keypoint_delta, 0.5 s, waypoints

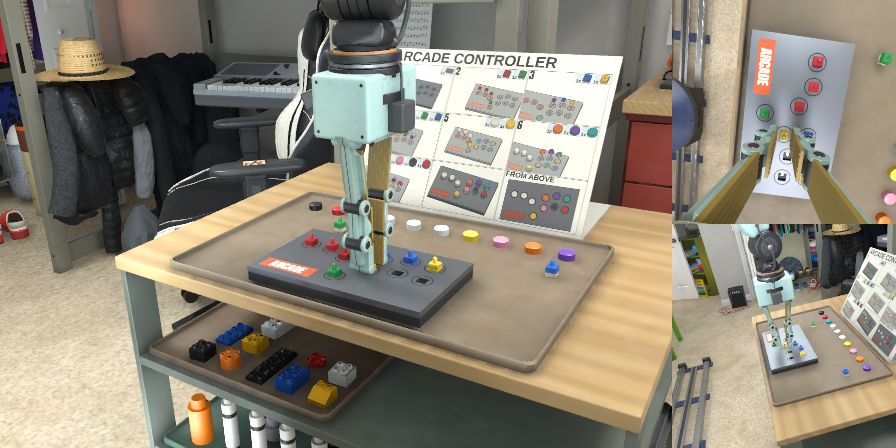R 30 359 822, 0 100 0, 56 0 83, 22. Camera 418, -1 36 93, 100 4 0

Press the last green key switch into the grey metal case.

R490470570497500496503500504
